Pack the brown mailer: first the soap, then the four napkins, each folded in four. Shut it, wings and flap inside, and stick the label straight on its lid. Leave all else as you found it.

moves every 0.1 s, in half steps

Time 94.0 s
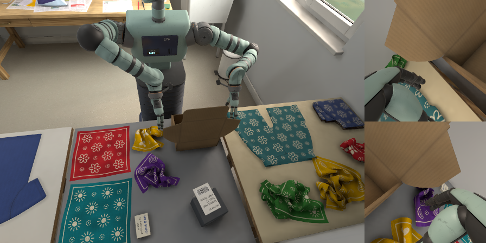C553 R479691394500600500517500401080t513490603i518589604m503590605e417599415 L569694414500600500483500599081t513510603i518411604m503410605e603658502

R498498501 L499496503
R484494497497500499500 L503492508
R463490492496500499500 L510486518
R436486482493500498500 L522478533
R414482473491500499500 L533470546
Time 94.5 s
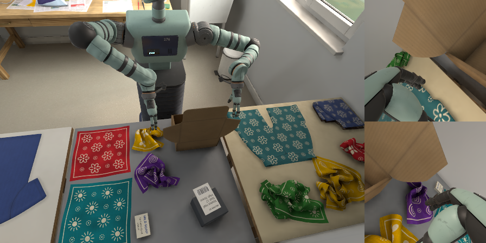C553 R472690391501600497517497401080t513490603i518589604m503590605e410598416 L573692418500600500483500599081t513510603i518411604m503410605e604653507

R400480469489500500500 L537466551e503460564
R398478468489500498500 L539466552e497476565
R400480467489500498500 L541466551e493494566
R400482467489500498500e391524538 L541468551
R412482473489502500500e397536538 L535472545
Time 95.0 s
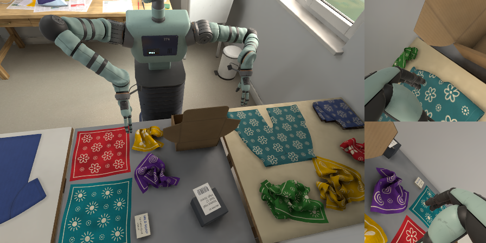C553 R445685381503599487517487402080t513490603i518589604m503590605e382598424 L583683432499600499484500599081t513510603i518411604m503410605e603649525

R431486480492502501500e425530533 L527478535
R459490487496500499500e461512522 L516484522
R483494495e488502508
Re500502500
hold
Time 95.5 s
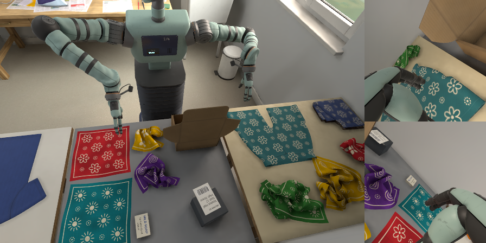C553 R435683378503599483517483403080t513490603i518589604m503590605e371602429 L587680436500600500483500599081t513510603i518411604m503410605e601650530

hold
L499496503
hold
R497494503
hold
hold
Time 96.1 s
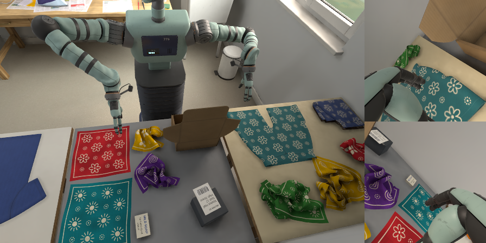C553 R435682378503599483516483403080t513490603i518589604m503590605e371602429 L588680436500600500483500599081t513510603i518411604m503410605e601650530

hold
R482498490500504500500e489510504
R464500475503508501500e477520508
R444502460504512501500e475516513
R427502449504516501500
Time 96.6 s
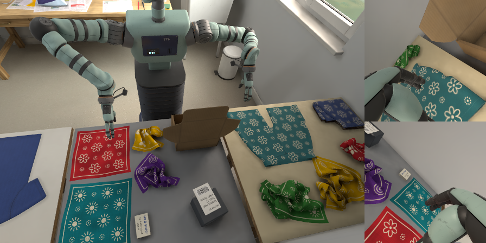C553 R426683371502599485510485402080t513490603i518589604m503590605e367605431 L588680436500600500483500599081t513510603i518411604m503410605e601650530

R421504443504518501500
R423502442504518501500
R423502442504516501500
R426502445504516501500
R438500456504514501500
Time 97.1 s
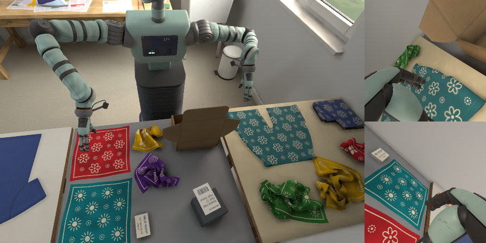C553 R405685355500600491494491401080t513490603i518589604m503590605e364607433 L587680436500600500483500599081t513510603i518411604m503410605e601651530

R455500469502510499500
R476498485
hold
hold
hold
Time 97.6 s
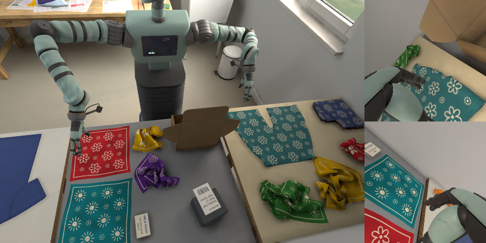C553 R401685352500600491491491401080t513490603i518589604m503590605e364608432 L587680436500600500483500599081t513510603i518411604m503410605e601651530

R501498502
hold
R501498502
R501500502
hold
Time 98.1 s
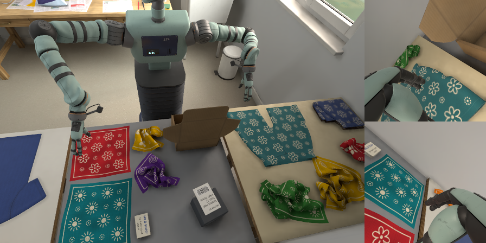C553 R401685352500600491491491401080t513490603i518589604m503590605e364608432 L587680436500600500483500599081t513510603i518411604m503410605e601651530

hold
hold
R501496502500502500500
R505496502502506493500e505498496
R511498502502512480500
R522498501505522466500e501502497
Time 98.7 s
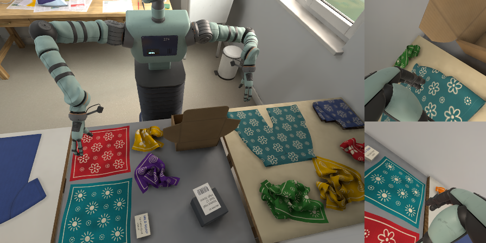C553 R403685352506599492486493401080t513490603i518589604m503590605e364608432 L587680436500600500483500599081t513510603i518411604m503410605e601651530

R529494498507532453500e502504495
R539488495510542439500e501508496
R544482493514550425500e494514500
R549470487516560414500e494514500
R548458479521568404500e494514500
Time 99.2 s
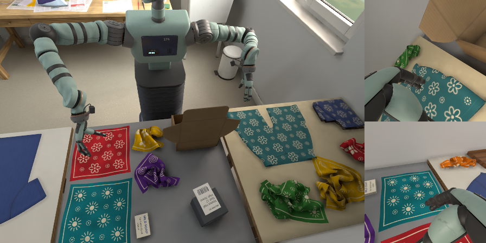C553 R418680349566574486448532421080t513490603i518589604m503590605e364610431 L587680436500600500483500599081t513510603i518411604m503410605e601650530

R541446471526576391500e493520498
R529434462531584381500e492518501
R515422452538588372500e492520501
R496416446544590364500
R472418444549590356500
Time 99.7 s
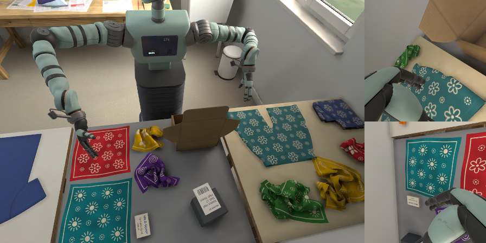C553 R422658334572493431492598482080t513490603i518589604m503590605e361615431 L587680436500600500483500599081t513510603i518411604m503410605e601651530

R450420443550590347500
R443428446549584343500
R468446444537570351500
R521476440516558376500e536556451
R567512443502552408500e563578431
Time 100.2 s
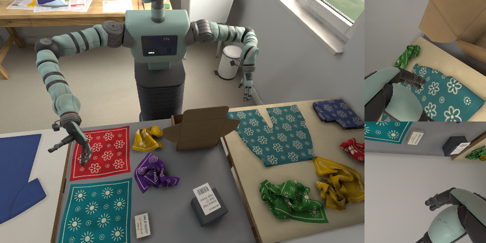C553 R413644318491480402587546483080t513490603i518589604m503590605e363624427 L587680437500600500483500599081t513510603i518411604m503410605e601650530

R566540458505554424500e569596438
R514550474521564410500e558594459
R450554490536574390500e536578481
R418560508539574381500e521564493
R419568522540572384500e513554500
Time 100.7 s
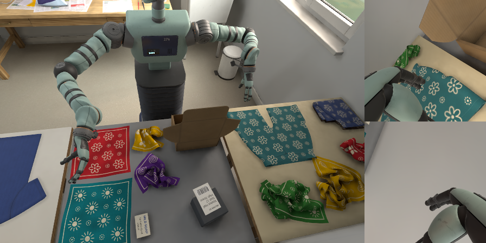C553 R409660312440538429568478430080t513490603i518589604m503590605e375645418 L588680436500600500483500599081t513510603i518411604m503410605e601651530

R432576535541566394500e510548503
R453578542542558407500e508544506
R469570545540552420500e508538506
R480558545536544432500e506532506
R487546543530534445500e503528508
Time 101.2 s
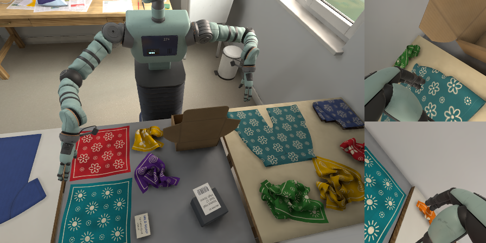C553 R398683325481597486496485401080t513490603i518589604m503590605e376657420 L588680436500600500483500599081t513510603i518411604m503410605e601650530

R494534536523526458500e504520505
R497524527519518470500e505514502
R500512517513510483500e506508498
R499504509506506492500
hold
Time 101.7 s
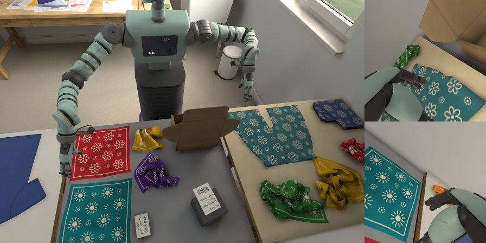C553 R398688331500600500482500402080t513490603i518589604m503590605e376660422 L587680436500600500483500599081t513510603i518411604m503410605e601651530

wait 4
R499496503
hold
hold
B500499501
B503496509
B509491524
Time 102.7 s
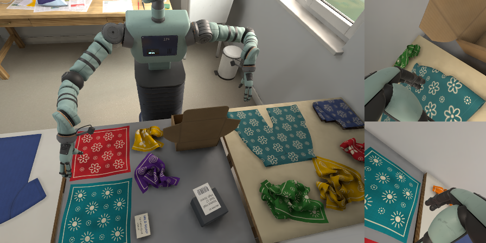C553 R399688330500600500483500402080t513490603i518589604m503590605e376660420 L588680438500600500482500598081t513510603i518411604m503410605e600650531

B515484540
B520479552
B524476561
B527474567
B527472570
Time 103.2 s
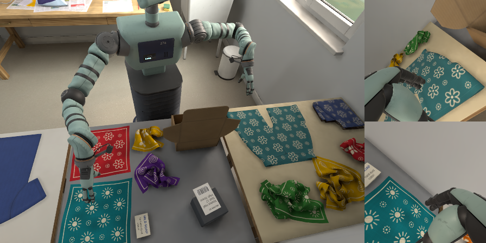C553 R428688305500600500503500400080t513490603i518589604m503590605e388660390 L591680449500600500463500593081t513510603i518411604m503410605e585650543

B526474567
B524476561
B519480551
B514485539
B509491524
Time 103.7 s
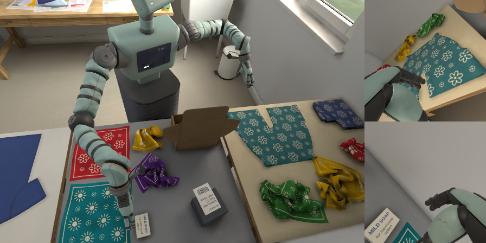C553 R463689287500600500524500403080t513490603i518589604m503590605e405660361 L592680462500600500444500583081t513510603i518411604m503410605e566651554

hold
R500492506
hold
hold
R499500498
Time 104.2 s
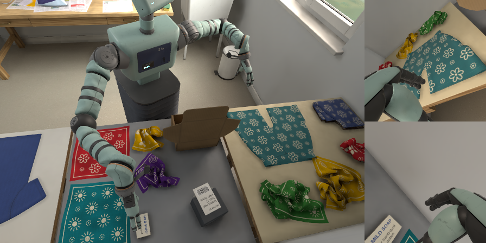C553 R466687287500600500526500403080t513490603i518589604m503590605e407660360 L592680464500600500443500582081t513510603i518411604m503410605e564651554

hold
hold
hold
hold
hold
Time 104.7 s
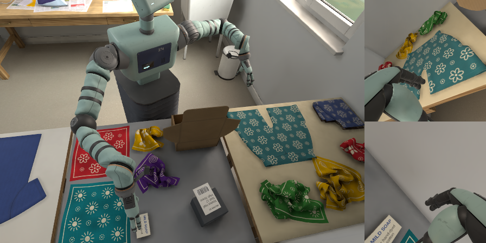C553 R466688287500600500525500403080t513490603i518589604m503590605e407660360 L592680463500600500443500582081t513510603i518411604m503410605e564651554

Rt500496499i500505498m500502499
Rt499489494i500513493m500509495
Rt499484490i500515490m500513492
Rt499484488i500515488m500518487
Rt499489490i500512490
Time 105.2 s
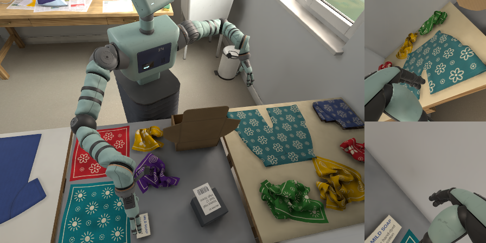C553 R466688287500600500525500403080t512475595i518603596m503602598e407660360 L592680463500600500443500582081t513510603i518411604m503410605e564650554

Ri500508493m500509493
Rt501497497
Ri500501499
R500502500t501503503i500494504m500496503
R501514497t501509508i500489509m500490508
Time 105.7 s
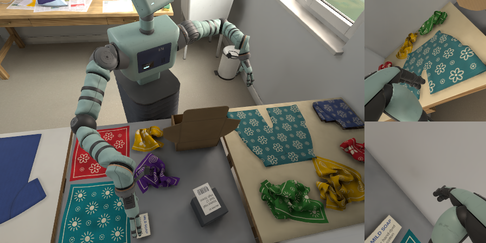C553 R466688286500600500526500403080t512470589i518609590m503610591e407660360 L592680463500600500443500582081t513510603i518411604m503410605e564650554

R502530493t501509509i500494505m500495505
R502548489t500507505i500496502m500498500
R504560486t500497497i500496502m500497501
R504564486t500498498i500496503m500495504
R503564490t500499499m500497503
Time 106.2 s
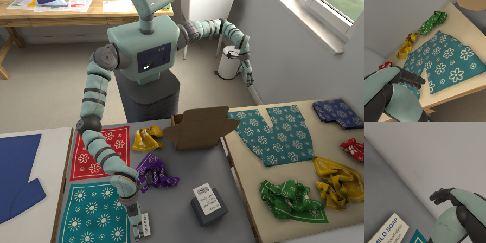C553 R467700283500600500525500403080t513476595i518601597m503603596e411665361 L592680463500600500443500582081t513510603i518411604m503410605e564650554

R502564493m500497503
R501564497t500502501m500498501
R500564500t500503502
R498562501t500506504i500495502m500497501
R499548503t500499500i500499500m500499500
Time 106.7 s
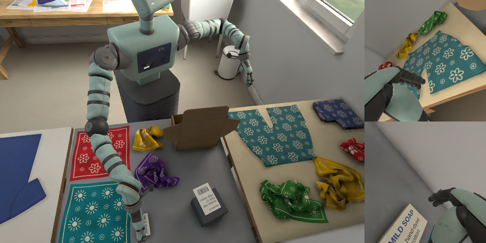C553 R468721282500600500526500403080t513479597i518598599m503599600e417670363 L592680463500600500443500582081t513510603i518411604m503410605e564651554

R499530503t500501501i500501500m500501500
R498514501m500501500
R496500501i500501499
hold
hold
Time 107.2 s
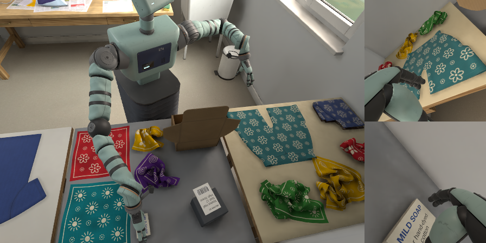C553 R468725282500600500526500403080t513480599i518598599m503599600e418671364 L592680463500600500443500582081t513510603i518411604m503410605e564651554

R499502503
R499508503
R498510501
R499508503
R499502503
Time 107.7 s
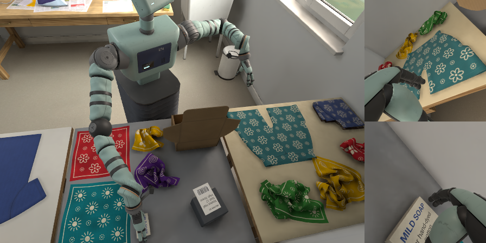C553 R468728282500600500526500403080t513480599i518598599m503599600e419672364 L592680463500600500443500582081t513510603i518411604m503410605e564650554

hold
hold
Rt500503501i500499501m500497502
Rt500505502i500497502m500495503
Rm500495503
Ri500496503m500494503
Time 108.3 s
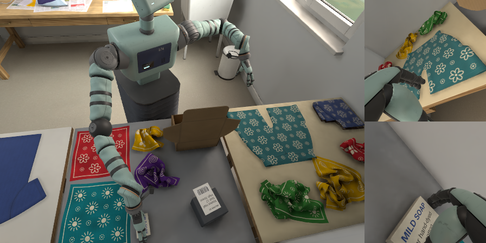C553 R468728282500600500525500403080t513484600i518595600m503594603e419672364 L592680463500600500443500582081t513510603i518411604m503410605e564651554

Ri500497502m500495502
Rt500501501i500496503m500495502
Rt500501501i500494503m500495501
Rt500502502i500494503m500496501
Rt500504502i500494502m500495500
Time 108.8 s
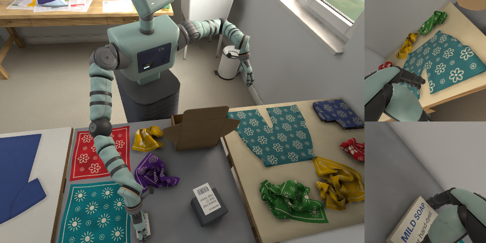C553 R468728282500600500525500403080t513486602i518589604m503587605e419672364 L592680463500600500443500582081t513510603i518411604m503410605e564651554

Rt500505502i500495501m500495500
Rt500506502i500496501m500495500
Rt500501500i500499500m500499500
Rt500505501i500497501m500499500
Rt500509503i500494502m500497501
hold
Rt500512503i500490501m500493500
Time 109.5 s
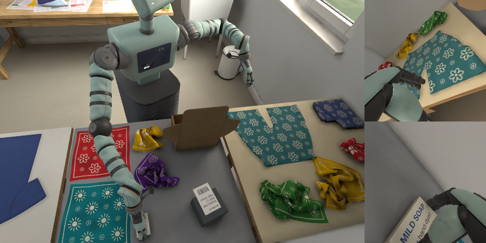C553 R468728282500600500525500403080t513489603i518586605m503584606e419672364 L592680463500600500443500582081t513510603i518411604m503410605e564650554

hold
hold
Ri500493500
R499496503
R497486503
R497472503
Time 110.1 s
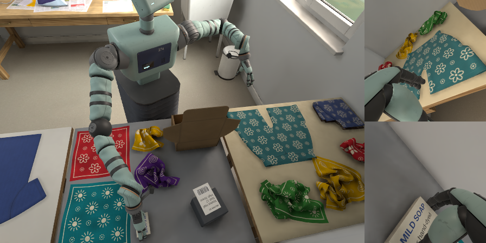C553 R468727282500600500525500403080t513489603i518583605m504583605e418672364 L592680463500600500443500582081t513510603i518411604m503410605e564651554

R496456508
R496446512
R491444518
R488444521
R486446526e463488496
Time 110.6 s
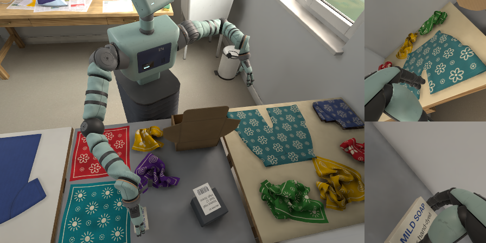C553 R466714285500600500525500403080t513489603i518583605m504583605e410671363 L592680463500600500443500582081t513510603i518411604m503410605e564651554

R485450529
R486460526
R489472523
R494484513
hold
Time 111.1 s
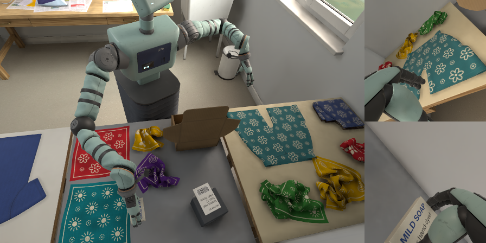C553 R464705291500600500525500403080t513489603i518583605m504583605e402669364 L592680463500600500443500582081t513510603i518411604m503410605e564650554

R498496501
hold
B500500499
B498500492
B495501478
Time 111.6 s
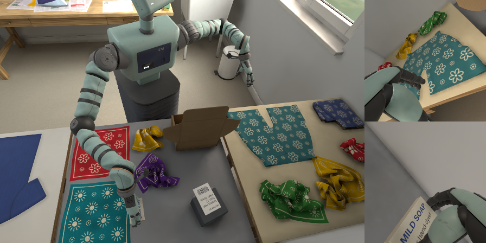C553 R462705291500600500525500403080t513489603i518583605m504583605e401669364 L592680462500600500444500583081t513510603i518411604m503410605e565650553

B491502462
B488503449
B486504440
B485504433
B484504430
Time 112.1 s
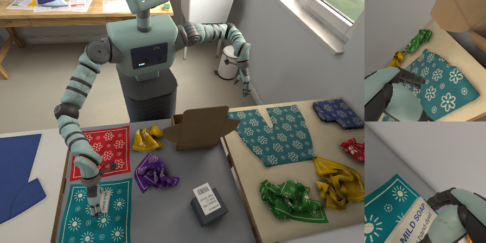C553 R422705300500600500505500400080t513489603i518583605m504583605e377669383 L584680442500600500461500592081t513510603i518411604m503410605e575651536

B485504432
B486504437
B488503446
B490502458
B493502472
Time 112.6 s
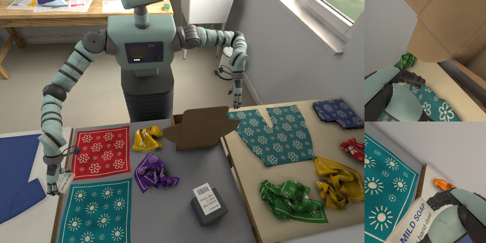C553 R381705318500600500483500401080t513489603i518583605m504583605e356669409 L570680421500600500482500598081t513510603i518411604m503410605e583650515

B497501487
hold
hold
hold
hold
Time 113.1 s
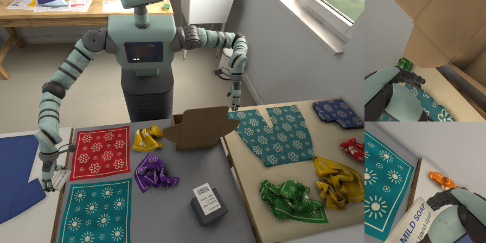C553 R378706320500600500481500402080t513489603i518583605m504583605e354669412 L569680419500600500484500599081t513510603i518411604m503410605e583650513

hold
R513492519500494500500t500511503
R527490535500486500500
R543488551500478500500
R555486566500474500500
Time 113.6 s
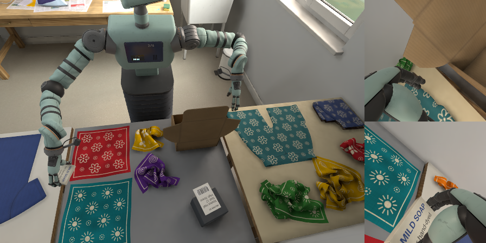C553 R383704327500600500490500400080t513488603i518583605m504583605e351670416 L569680419500600500484500599081t513510603i518411604m503410605e583650513

R561484572500472500500
R562484569502470499500
R565484566501468497500
R565486566502470499500
R565488566502470499500
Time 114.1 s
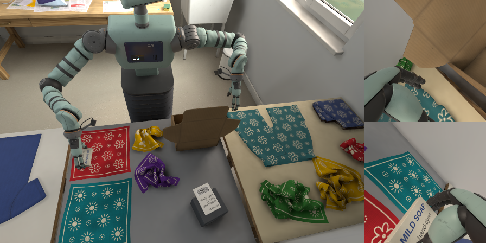C553 R400701345500600499518499402080t513488603i518583605m504583605e346672421 L569680419500600500484500599081t513510603i518411604m503410605e583650513

R567488564501470497500
R568488561502470499500
R572488560502468499500
R572488555500468500500
R570490554502470499500
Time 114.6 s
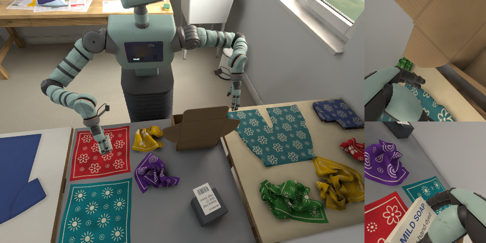C553 R419698361499600499545500411080t513488603i518583605m504583605e348673420 L569680419500600500484500599081t513510603i518411604m503410605e583650513

R571490551501470497500
R572490549499470498500
R573492546500470500500
R572492543502470499500
R573494540502470499500e549516477
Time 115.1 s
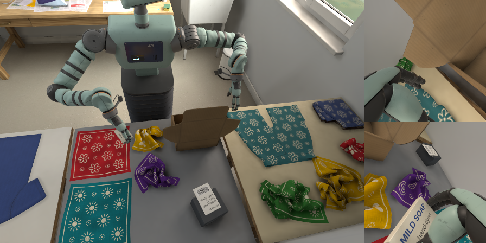C553 R439697374500600500568500427080t513488603i518583605m504583605e356675414 L569680419500600500484500599081t513510603i518411604m503410605e583650513

R575496539499470498500
R576496535499472498500
R579496532502472499500
R583496530502472499500
R586496529499472498500
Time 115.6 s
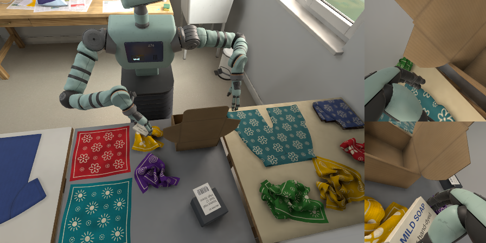C553 R461697384500600500585500448080t513488603i518583605m504583605e373677407 L569680419500600500484500599081t513510603i518411604m503410605e583650513

R592496532499472498500e581508482
R596498532499472498500
R598498531500472500500
R599498529499474498500
R597498528499474498500
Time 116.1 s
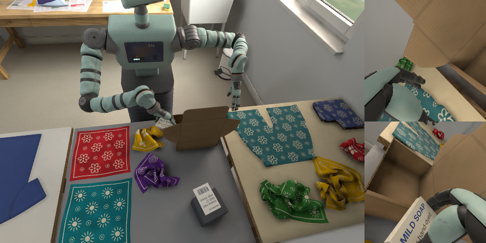C553 R488697392500600500596500472080t513488603i518583605m504583605e397677403 L569680419500600500484500599081t513510603i518411604m503410605e583650513

R595500528499472498500
R590500526499472498500e580472498
R584500522499474498500e574468500
R574500519501474497500
R565502515499474498500
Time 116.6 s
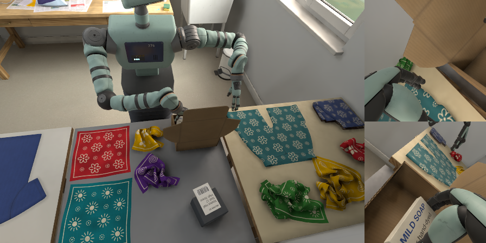C553 R513698398499600501600501498080t513488603i518583605m504583605e419670404 L569680419500600500484500599081t513510603i518411604m503410605e583650513

R551504512499474498500
R539512510499478498500
R530538507499484498500e532490512
R523566505499490498500e522490507
R513568502499494498500e515494507
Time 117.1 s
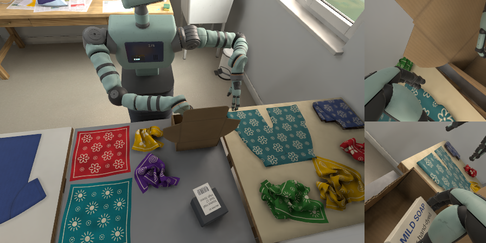C553 R524707401500600500599500517080t513488603i518583605m504583605e430667408 L569680419500600500484500599081t513510603i518411604m503410605e583650513

R505554502e512500509
R501528502e508502506
R496506501500500500500t500510503i499493502e505502502
R496498501e503500501
hold
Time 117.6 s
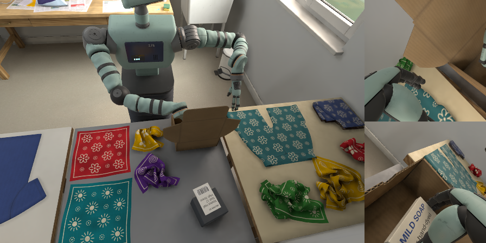C553 R525715401500600500598500518080t513488603i517583605m503583605e431667409 L569680419500600500484500599081t513510603i518411604m503410605e583650513

hold
R498502501
R497512499e504496501
R497520499e506494500
R497526499e508496504
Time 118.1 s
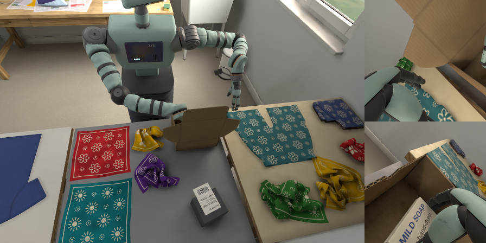C553 R525719400500600500598500518080t513488603i517583605m503583605e432666409 L569680419500600500484500599081t513510603i518411604m503410605e583650513

R498530501e510496505
R498530501e510496505
R498522501e510498505
R498514501e508500506
Re506500504
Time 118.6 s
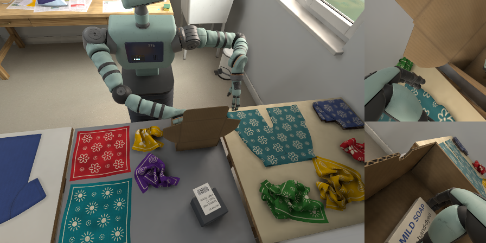C553 R526726400500600500598500518080t513488603i517583605m503583605e434666409 L569680419500600500484500599081t513510603i518411604m503410605e583650513

R497498503
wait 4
R496496501
hold
hold
hold
Rt500505502i500497501m500498501
